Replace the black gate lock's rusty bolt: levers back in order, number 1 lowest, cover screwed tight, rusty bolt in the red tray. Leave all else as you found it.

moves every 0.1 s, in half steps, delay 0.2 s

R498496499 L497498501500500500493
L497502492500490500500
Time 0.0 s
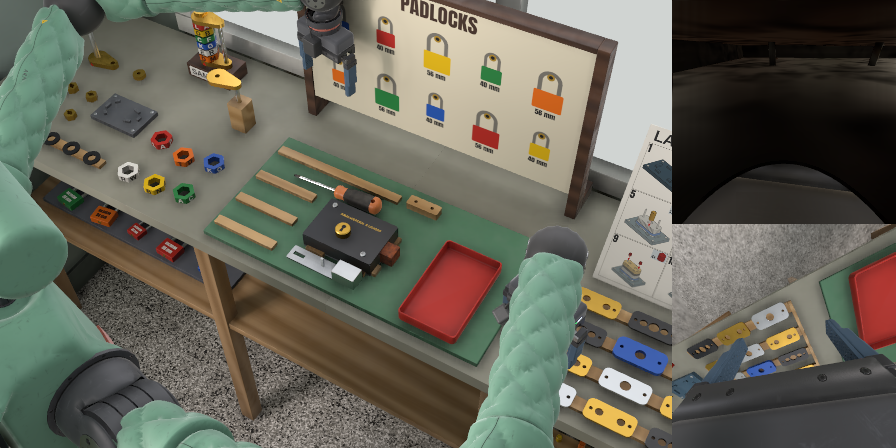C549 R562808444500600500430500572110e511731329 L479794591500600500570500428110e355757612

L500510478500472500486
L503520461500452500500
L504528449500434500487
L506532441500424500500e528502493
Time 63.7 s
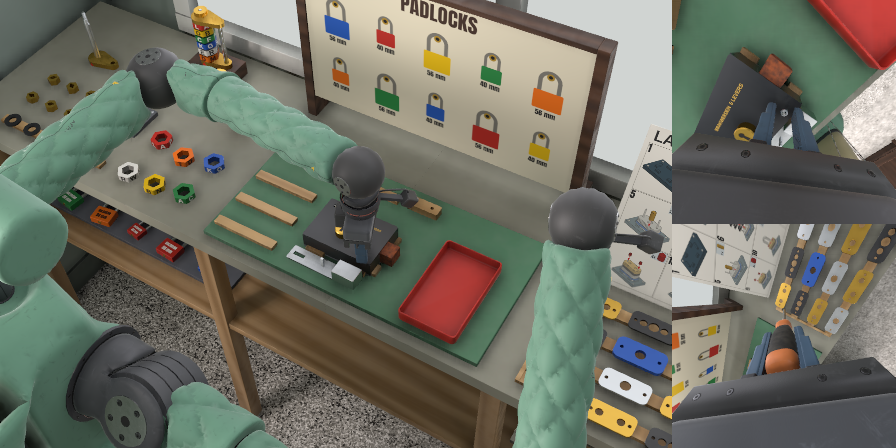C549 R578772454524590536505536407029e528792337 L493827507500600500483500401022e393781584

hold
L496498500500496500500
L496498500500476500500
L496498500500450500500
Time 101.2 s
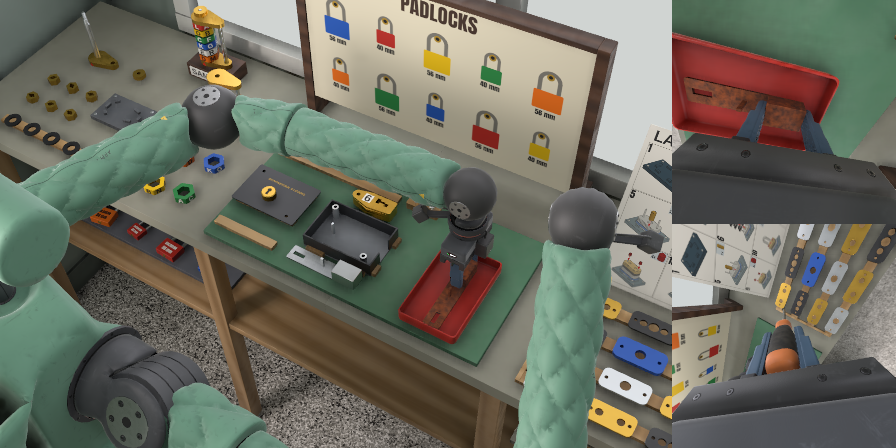C549 R578772454524590536505536407029e528792337 L538833498500600500554500584047e423779553

L496498500500500500510
L496498500500500500508
hold
L498496499
L498494499
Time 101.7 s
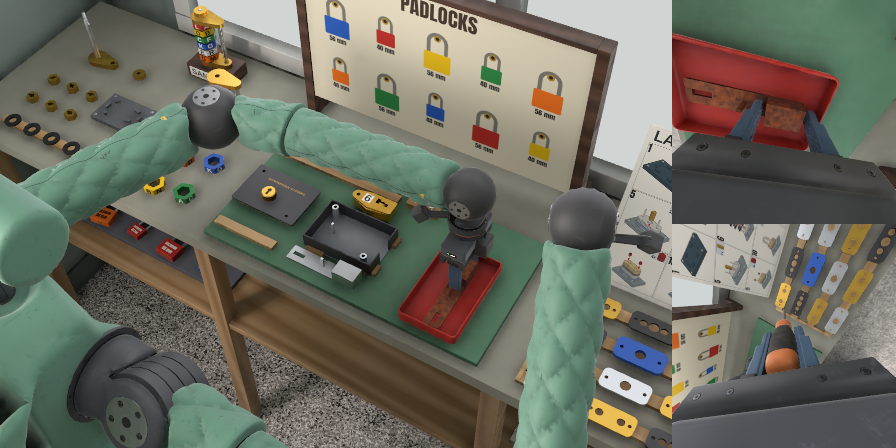C549 R578772454524590536505536407029e528792337 L538833498500600500554500584056e423779553

L498480499
L496464500
L492452498500502500500
L483448499500510500500
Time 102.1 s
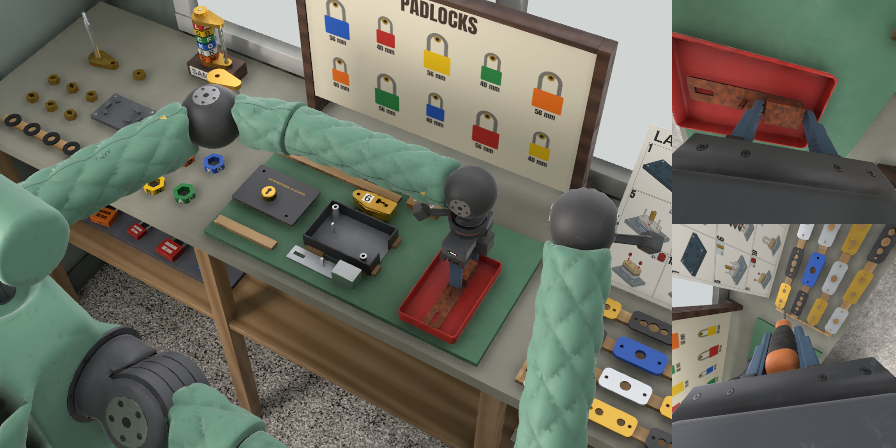C549 R578772454524590536505536407029e528792337 L539831498500600500554500584055e423778553

L455456501500534500500
L428470501500558500500
L412482503500572500500
L406490502500578500500
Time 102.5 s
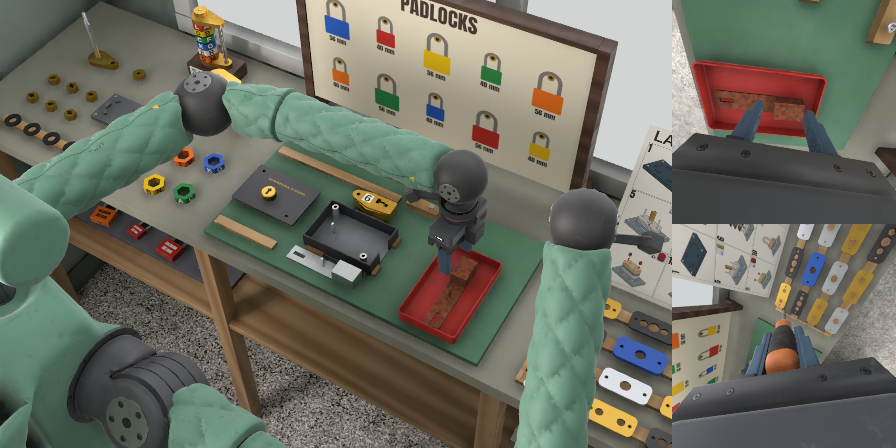C549 R578772454524590536505536407029e528792337 L532822498500600500568500574055e421773556

L402494502500580500500
L402494500499580502503e454526551
L402494500499580502500e456524546
L404496501499580502500
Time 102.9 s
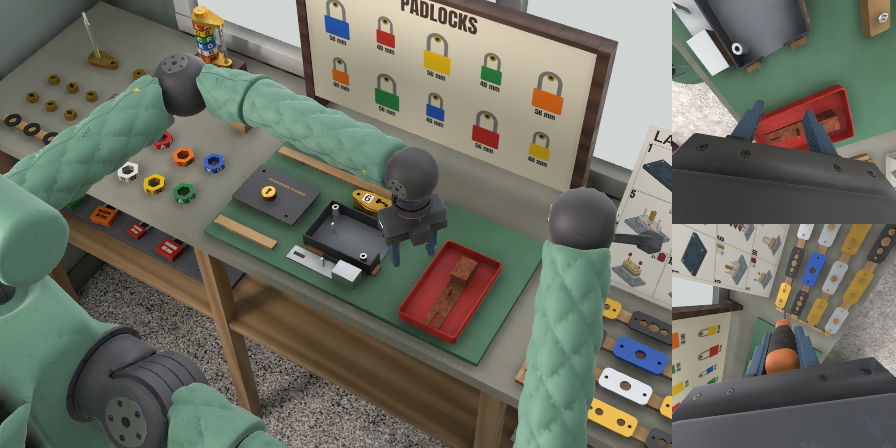C549 R578772454524590536505536407029e528792337 L512820499501600500597499525055e409773569

L409494501500576500500
L413494501500572500500
L429496500501558503500
L452498499501538503500
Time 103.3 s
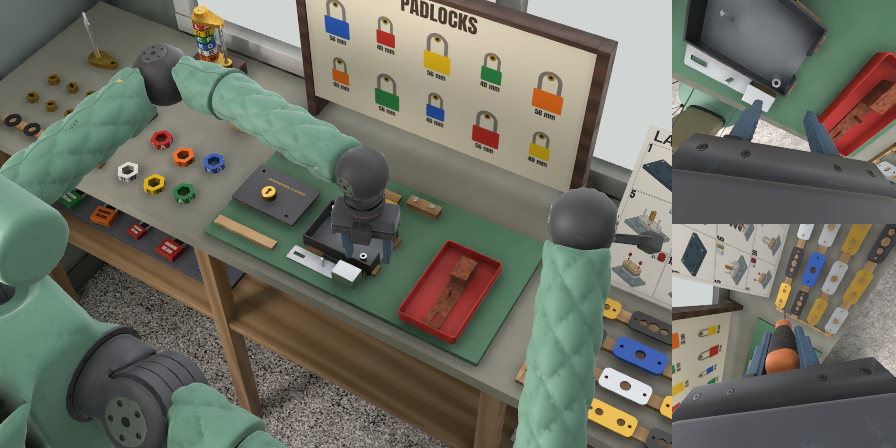C549 R578772454524590536505536407029e528792337 L493819499501600500595499468058e398776580

L476498500499518502500
hold
L498498499500502500500
hold
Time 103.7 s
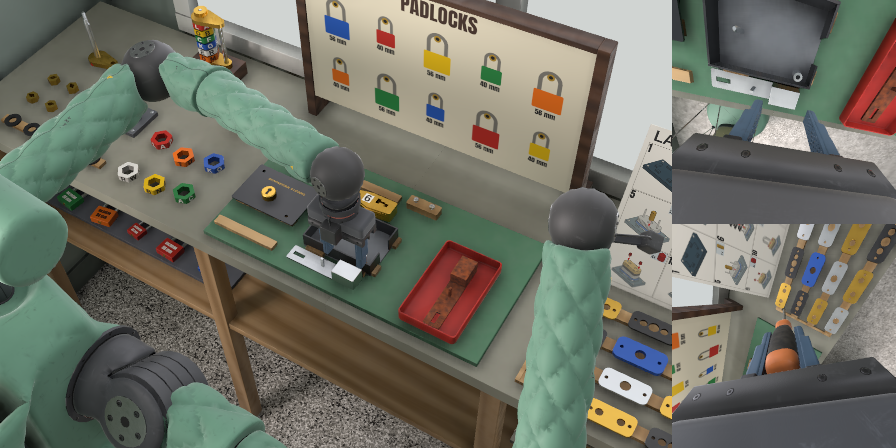C549 R578772454524590536505536407029e528792337 L485819499500600500584500446058e392777585

L496496500
L496496500
hold
hold
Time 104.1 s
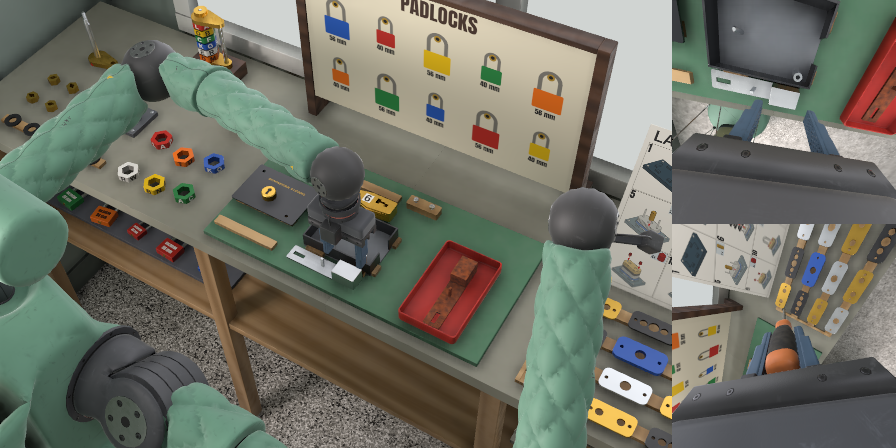C549 R578772454524590536505536407029e528792337 L484819500500600500584500445058e392777585

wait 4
L498510499
L498524499
L497536501
L497540501
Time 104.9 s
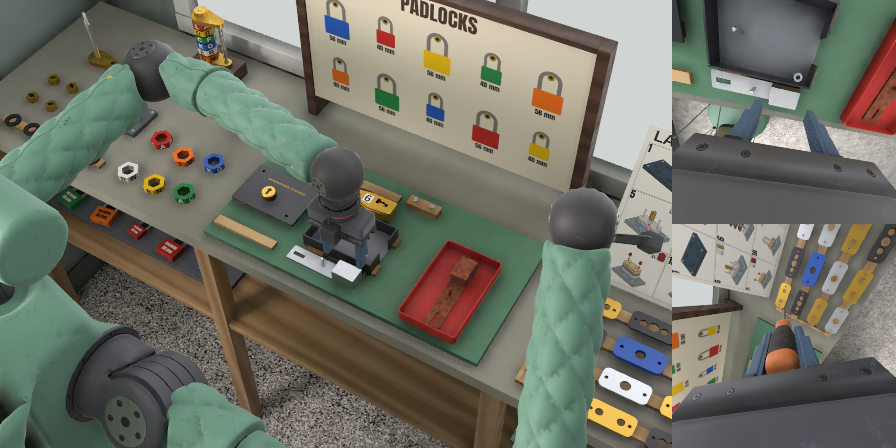C549 R578772454524590536505536407029e528792337 L485820499500600500584500445058e392778585

L497542501
L498536499
L498526499
L498516499
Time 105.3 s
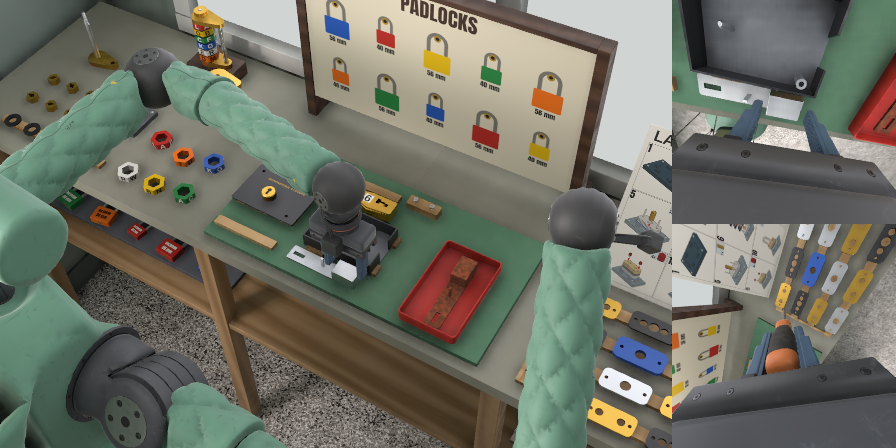C549 R578772454524590536505536407029e528792337 L485829500500600500584500445058e392783585

L497508501
hold
hold
L498496499500500500460
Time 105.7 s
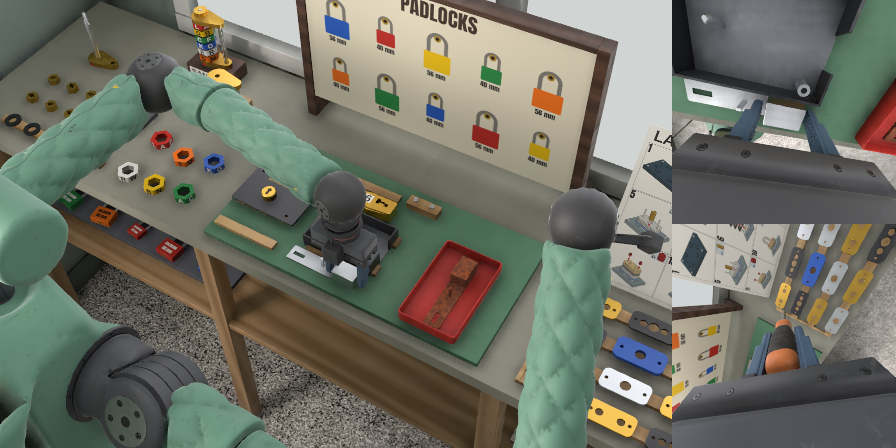C549 R578772454524590536505536407029e528792337 L485834500500600500584500445058e392785585

L498496499500500500460
L498496499500500500460
hold
L496496498500500500490
L496498498500500500490
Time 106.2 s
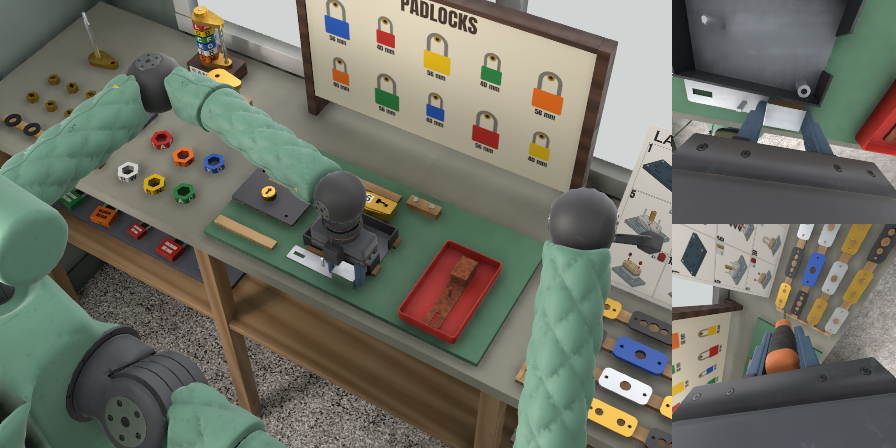C549 R578772454524590536505536407029e528792337 L485834500500600500584500445047e392785585

L496496498500500500490
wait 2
L498484499
L498470499
L497460501
L497452501
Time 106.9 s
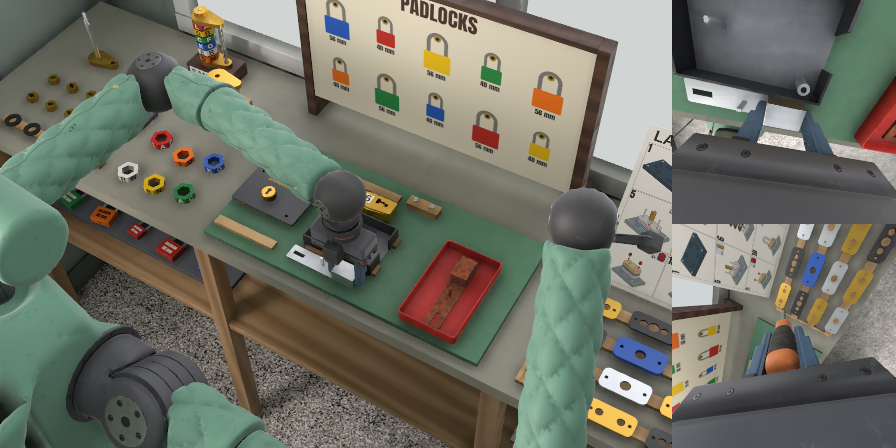C549 R578772454524590536505536407029e528792337 L485833500500600500584500445047e392785585

L505448504
L515452510
L539466525
L559482539500498500500
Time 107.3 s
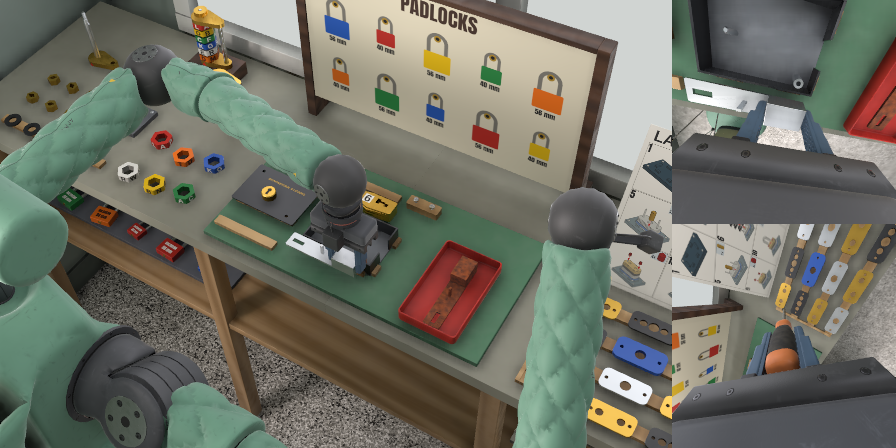C549 R578772454524590536505536407029e528792337 L486824500500600500584500445047e392780585

L565494544
L560500542
L539506530
L516512512
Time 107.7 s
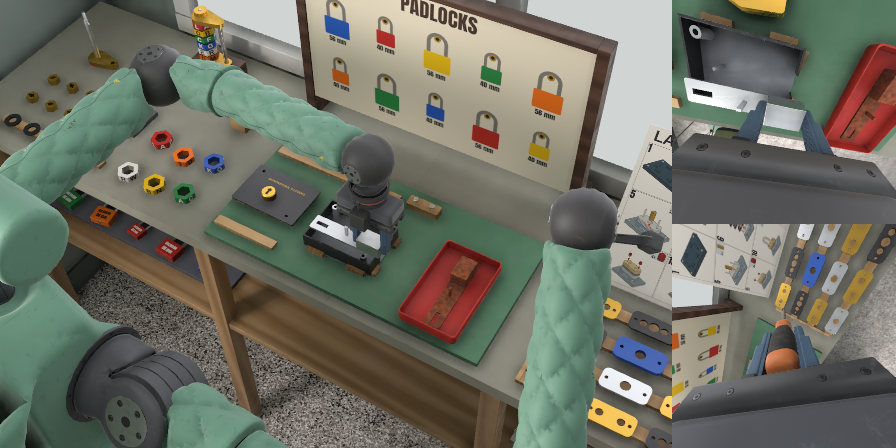C549 R578772454524590536505536407029e528792337 L498821508500600499584500446047e395778582

L503508504
hold
hold
hold
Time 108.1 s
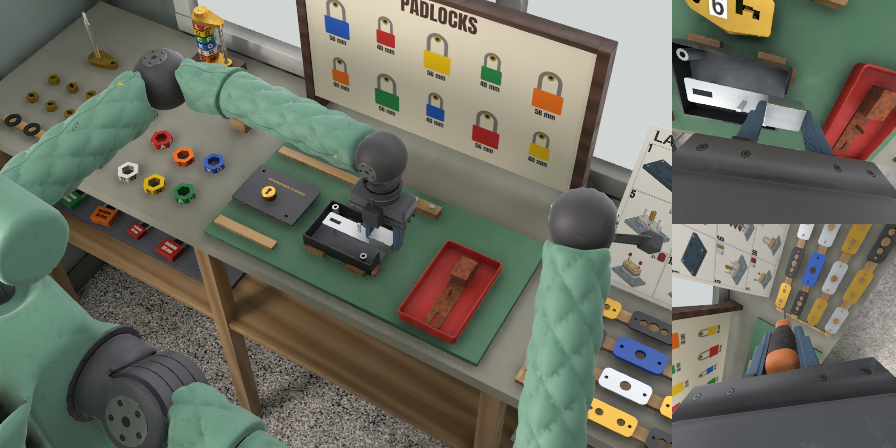C549 R578772454524590536505536407029e528792337 L503824511500600499584500446047e397779581

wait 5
L498500499
L498506499
L498506499
L498504499
L496504498
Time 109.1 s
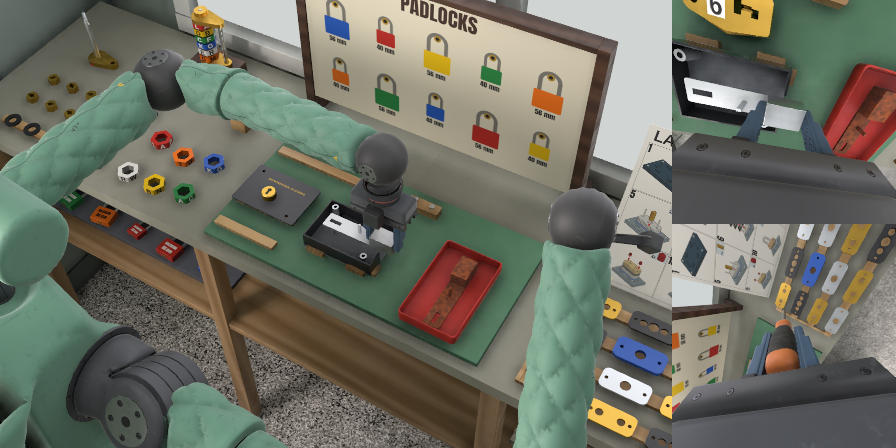C549 R578772454524590536505536407029e528792337 L503825511500600499584500446047e397780581

L496504498
hold
L497496501
hold
